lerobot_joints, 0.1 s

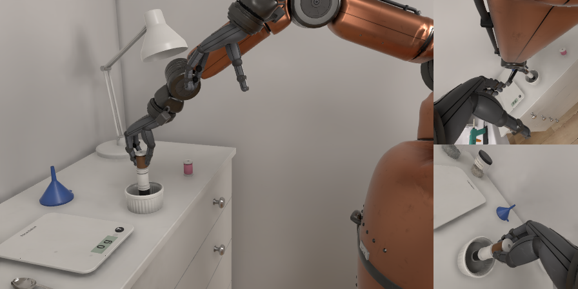R joints -22 68 -19 64 -29 20 37, 682 -29 917, 0 -1 -100, 100 1 0, 11, tips 13 25 105, 18 48 106, 3 48 106, -11 42 102. L joints -31 19 -5 115 -62 33 69, 475 38 1109, 0 0 -100, -100 0 0, 81, tips 13 10 103, 18 -89 104, 3 -89 105, -11 -90 102. Torso joints 146. Camera 264 737 1230, 28 -91 -31, -96 -29 -1
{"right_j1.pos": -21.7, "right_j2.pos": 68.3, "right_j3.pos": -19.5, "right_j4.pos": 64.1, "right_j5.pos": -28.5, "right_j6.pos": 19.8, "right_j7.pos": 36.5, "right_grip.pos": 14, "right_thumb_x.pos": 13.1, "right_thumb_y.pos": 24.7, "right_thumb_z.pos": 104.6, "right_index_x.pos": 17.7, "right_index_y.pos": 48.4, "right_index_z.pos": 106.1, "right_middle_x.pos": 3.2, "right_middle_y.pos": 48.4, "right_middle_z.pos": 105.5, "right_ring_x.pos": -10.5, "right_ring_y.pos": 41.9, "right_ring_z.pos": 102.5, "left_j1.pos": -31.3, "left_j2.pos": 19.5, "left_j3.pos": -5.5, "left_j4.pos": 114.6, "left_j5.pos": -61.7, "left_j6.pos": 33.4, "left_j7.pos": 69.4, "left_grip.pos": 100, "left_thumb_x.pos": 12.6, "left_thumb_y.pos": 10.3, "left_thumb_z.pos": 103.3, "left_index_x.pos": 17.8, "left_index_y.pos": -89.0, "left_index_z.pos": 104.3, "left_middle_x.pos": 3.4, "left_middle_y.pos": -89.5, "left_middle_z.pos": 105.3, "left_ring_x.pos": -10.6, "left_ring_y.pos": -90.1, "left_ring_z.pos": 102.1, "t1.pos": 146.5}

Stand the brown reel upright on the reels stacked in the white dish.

{"right_j1.pos": -21.7, "right_j2.pos": 68.4, "right_j3.pos": -19.4, "right_j4.pos": 64.0, "right_j5.pos": -28.5, "right_j6.pos": 19.8, "right_j7.pos": 36.5, "right_grip.pos": 0, "right_thumb_x.pos": 13.1, "right_thumb_y.pos": 28.8, "right_thumb_z.pos": 103.6, "right_index_x.pos": 17.3, "right_index_y.pos": 43.7, "right_index_z.pos": 104.7, "right_middle_x.pos": 3.3, "right_middle_y.pos": 47.5, "right_middle_z.pos": 105.2, "right_ring_x.pos": -10.5, "right_ring_y.pos": 42.3, "right_ring_z.pos": 102.0, "left_j1.pos": -31.3, "left_j2.pos": 19.5, "left_j3.pos": -5.5, "left_j4.pos": 114.6, "left_j5.pos": -61.7, "left_j6.pos": 33.4, "left_j7.pos": 69.4, "left_grip.pos": 100, "left_thumb_x.pos": 12.6, "left_thumb_y.pos": 10.3, "left_thumb_z.pos": 103.3, "left_index_x.pos": 17.8, "left_index_y.pos": -89.0, "left_index_z.pos": 104.3, "left_middle_x.pos": 3.4, "left_middle_y.pos": -89.5, "left_middle_z.pos": 105.3, "left_ring_x.pos": -10.6, "left_ring_y.pos": -90.1, "left_ring_z.pos": 102.1, "t1.pos": 146.4}
